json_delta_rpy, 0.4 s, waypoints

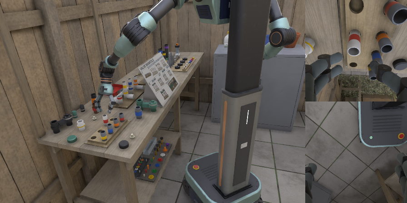R 118 -235 750, 0 0 -100, 0 100 0, 126, tips 0 -75 146, 12 74 147, -12 74 147. L 171 702 899, -29 28 -91, -69 -72 0, 44, tips 0 31 145, 12 -30 147, -12 -30 146. Base. Camera -944 830 1451, 84 -32 -43, -39 -92 -8

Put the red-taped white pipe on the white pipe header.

{"right": {"position": {"x": -0.1, "y": -0.1, "z": -0.1}, "rotation": {"roll": 0.1, "pitch": 0.0, "yaw": 0.0}}, "left": {"position": {"x": 0.7, "y": -0.4, "z": -27.9}, "rotation": {"roll": 0.1, "pitch": 0.3, "yaw": -0.7}, "grip": 0.28, "thumb": {"thumb_x": 0.0, "thumb_y": -4.0, "thumb_z": 0.0}, "index": {"index_x": 0.0, "index_y": 5.0, "index_z": 0.0}, "middle": {"middle_x": 0.0, "middle_y": 5.0, "middle_z": 0.0}}, "base": {"forward": 0.0, "left": 0.1, "turn_left": 0.0}}
